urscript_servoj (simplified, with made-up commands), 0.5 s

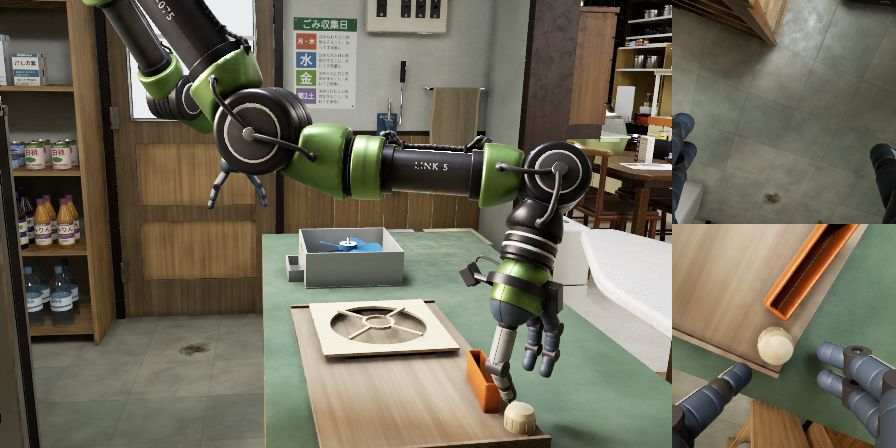R joints 33 30 59 -25 -104 -59, 529 -541 78, 18 7 -98, 90 38 19, 48, tips 0 -33 146, 12 33 147, -12 32 147. L joints 41 32 52 -27 -114 -45, 442 593 68, 0 0 -100, -100 0 0, 126, tips 0 75 145, 12 -74 147, -12 -74 147. Torso joints 719. Base. Camera 65 -1089 427, 36 90 -24, 93 -37 2
right: servoj([0.5819, 0.5280, 1.0223, -0.4293, -1.8210, -1.0330])
right: rq_move(157)
right: set_thumb([0.000, -0.033, 0.146])
right: set_index([0.012, 0.033, 0.147])
right: set_middle([-0.012, 0.032, 0.147])
left: servoj([0.7131, 0.5631, 0.9074, -0.4771, -1.9899, -0.7929])
left: rq_move(0)
left: set_thumb([0.000, 0.075, 0.145])
left: set_index([0.012, -0.074, 0.147])
left: set_middle([-0.012, -0.074, 0.147])
set_torso([0.719])
set_base([0.000, 0.000, 0.0000])

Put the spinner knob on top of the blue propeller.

right: servoj([0.5861, 0.5667, 0.8488, -0.3766, -1.7554, -0.8442])
right: set_index([0.012, 0.032, 0.147])
right: set_middle([-0.012, 0.033, 0.147])
set_base([0.000, 0.000, 0.0001])
